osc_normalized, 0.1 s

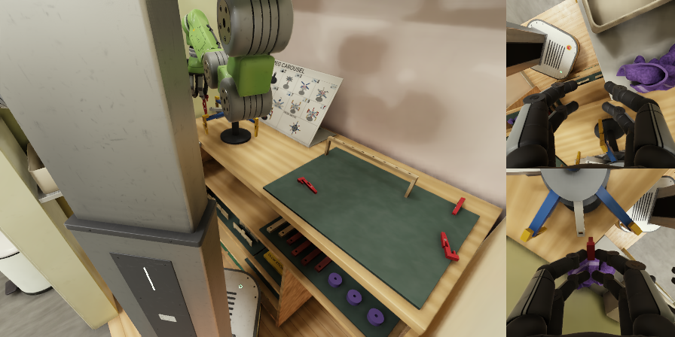R 516 96 199, -1 7 -100, -100 -2 1, 8, tips 18 -11 147, 18 13 146, -18 9 145, -18 -9 145. L 339 172 157, 2 -5 -100, 91 41 0, 39, tips 18 27 147, 18 -27 146, -18 -27 147, -18 27 146. Base. Camera -433 -276 558, 79 12 -60, 16 -99 0

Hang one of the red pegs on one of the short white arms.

[0.010, 0.003, -0.047, -0.003, -0.001, 0.008, 1.00, 0.000, 0.000, 0.000, 0.000, 0.000, 0.000, 0.000, 0.000, 0.000, 0.000, 0.000, 0.000, 0.000, 0.000, 0.000, 0.000, 0.000, 0.000, 0.38, 0.000, 0.000, 0.000, 0.000, 0.000, 0.000, 0.000, 0.000, 0.000, 0.000, 0.000, 0.000, 0.000, 0.000, 0.000]
